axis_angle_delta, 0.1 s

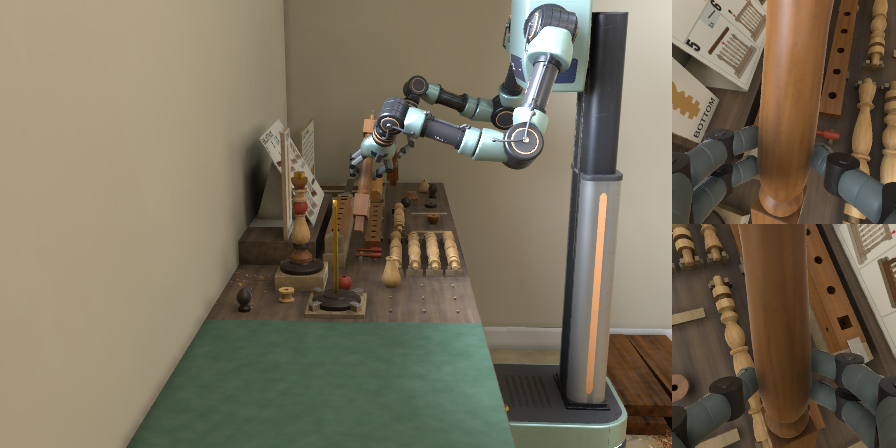R 485 -246 231, 31 42 -85, 94 -27 21, 30, tips 0 -24 145, 12 23 146, -12 24 146. L 547 244 258, 32 -59 -74, -95 -23 -23, 30, tips 0 25 145, 12 -22 146, -12 -23 146. Base. Camera 436 2303 681, 9 -96 -26, -100 -9 -1

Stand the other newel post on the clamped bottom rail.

right position: 3.3 1.0 1.3; rotation: 1.00 -0.01 -0.01 9.4; gripper: 1.5; thumb: 0.0 2.5 -1.0; index: 0.0 -2.1 -0.8; middle: 0.0 -2.0 -0.7
left position: 2.3 -1.7 0.6; rotation: -0.98 0.14 0.12 9.4; gripper: 1.6; thumb: 0.0 -2.4 -1.0; index: 0.0 1.8 -0.7; middle: 0.0 1.9 -0.6
